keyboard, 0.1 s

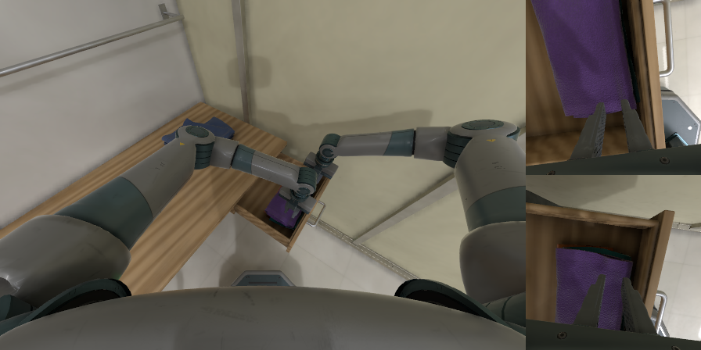R 233 717 461, -5 100 4, 82 6 -57, 26. L 119 717 307, -4 100 2, 81 5 -58, 26. Base. Head 0 54. Camera 1482, 0 82 58, 100 0 0

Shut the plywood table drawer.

R> d2 r11 s5 i1 j1 z2 L> a5 r11 e1 z3
